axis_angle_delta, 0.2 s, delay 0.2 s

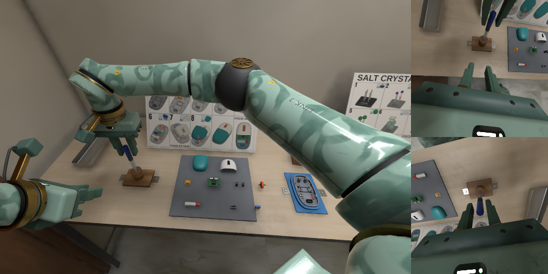R 571 -17 939, -1 0 -100, 51 86 -1, 28. L 472 83 954, 45 -41 -79, -67 -74 0, 26. Base. Head -30 43. Camera 164 -41 1314, 63 -36 -68, -50 -87 0

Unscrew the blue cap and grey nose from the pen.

right position: 0.0 0.0 0.0; rotation: 0.00 0.00 -1.00 53.0
left position: 0.0 0.0 0.0
head: 0.1 0.0
